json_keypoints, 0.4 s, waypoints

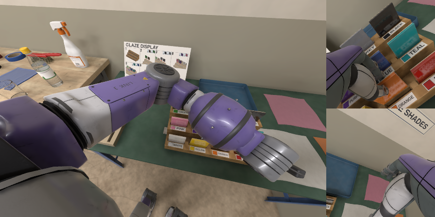R 502 -288 542, 0 0 -100, 100 0 0, 96, tips 15 -12 123, 21 106 124, 4 106 125, -13 107 122. L 398 -117 119, 2 0 -100, -98 -17 -2, 2, tips 16 -37 125, 21 -56 125, 4 -54 125, -13 -52 122. Base. Head 28 52. Camera 137 35 546, 54 29 -79, 47 -88 0
{"right": {"points": [501.5, -287.9, 661.6, 443.7, -287.8, 541.5, 559.7, -287.7, 541.7], "thumb": [14.9, -12.0, 123.1], "index": [21.1, 105.6, 124.2], "middle": [3.9, 106.3, 125.3], "ring": [-12.6, 106.7, 121.6]}, "left": {"points": [395.1, -117.7, 239.3, 387.0, -119.3, 119.0, 409.1, -115.5, 119.6], "thumb": [15.7, -37.4, 124.6], "index": [21.1, -55.6, 125.5], "middle": [3.8, -54.2, 125.2], "ring": [-12.8, -52.5, 121.5]}, "base": [0.0, 0.0, 0.000], "head": [0.488, 0.908]}

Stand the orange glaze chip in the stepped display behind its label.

{"right": {"points": [501.7, -287.9, 661.3, 443.9, -287.7, 541.2, 559.9, -287.7, 541.4]}, "left": {"points": [395.4, -118.7, 237.1, 387.3, -120.6, 117.0, 407.5, -117.0, 117.3], "thumb": [15.0, -58.5, 116.6], "index": [20.1, -43.0, 120.3], "middle": [4.7, -48.7, 122.4], "ring": [-12.4, -50.2, 120.6]}, "base": [0.1, 0.0, 0.000], "head": [0.485, 0.908]}
